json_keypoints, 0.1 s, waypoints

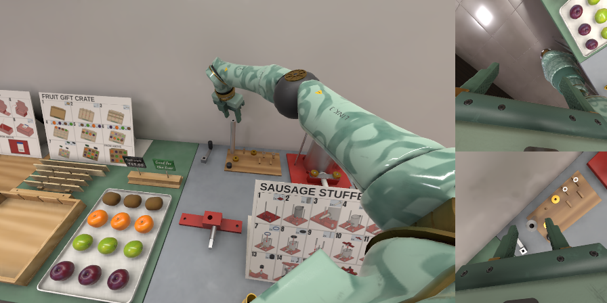R 659 -374 212, 13 -32 -94, -92 -39 0, 50. L 301 443 342, 1 0 -100, 0 -100 0, 110. Base. Camera 116 -41 625, 63 -36 -69, -49 -87 0
{"right": {"points": [643.4, -336.1, 324.9, 691.2, -360.2, 211.9, 627.1, -387.7, 212.2]}, "left": {"points": [300.0, 443.0, 462.4, 300.6, 377.5, 342.7, 300.7, 507.5, 342.2]}, "base": [0.0, 0.0, 0.000]}

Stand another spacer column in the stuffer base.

{"right": {"points": [642.6, -336.0, 309.9, 691.0, -360.6, 197.4, 626.7, -387.6, 197.2]}, "left": {"points": [300.7, 442.5, 462.8, 300.6, 377.5, 342.8, 300.6, 507.5, 342.8]}, "base": [0.0, 0.1, 0.000]}
